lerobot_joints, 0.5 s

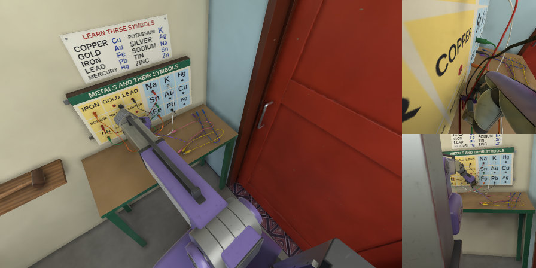R joints 4 82 180 -34 -66 120, 788 -148 95, 48 5 -87, -21 -96 -18, 0, tips 15 38 104, 20 57 103, 7 33 70, -8 29 64, -18 30 57. Torso joints 656. Base. Camera 12 117 855, 48 -46 -74, -69 -72 0
{"j1.pos": 4.2, "j2.pos": 81.9, "j3.pos": 180.3, "j4.pos": -34.3, "j5.pos": -66.0, "j6.pos": 119.5, "grip.pos": 0, "thumb_x.pos": 14.6, "thumb_y.pos": 37.6, "thumb_z.pos": 103.8, "index_x.pos": 19.7, "index_y.pos": 56.7, "index_z.pos": 102.8, "middle_x.pos": 7.0, "middle_y.pos": 32.6, "middle_z.pos": 70.3, "ring_x.pos": -7.8, "ring_y.pos": 28.8, "ring_z.pos": 63.6, "little_x.pos": -17.5, "little_y.pos": 30.4, "little_z.pos": 56.6, "t1.pos": 656.5, "forward.pos": 0.0, "left.pos": 0.0, "turn_left.pos": 0.0}

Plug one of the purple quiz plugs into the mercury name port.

{"j1.pos": 4.2, "j2.pos": 82.0, "j3.pos": 191.7, "j4.pos": -34.2, "j5.pos": -66.0, "j6.pos": 119.4, "grip.pos": 0, "thumb_x.pos": 20.6, "thumb_y.pos": 58.6, "thumb_z.pos": 88.8, "index_x.pos": 23.7, "index_y.pos": 38.7, "index_z.pos": 88.8, "middle_x.pos": 7.0, "middle_y.pos": 32.6, "middle_z.pos": 70.7, "ring_x.pos": -8.0, "ring_y.pos": 29.0, "ring_z.pos": 62.6, "little_x.pos": -16.7, "little_y.pos": 30.5, "little_z.pos": 57.5, "t1.pos": 656.4, "forward.pos": 0.2, "left.pos": 0.0, "turn_left.pos": 0.0}
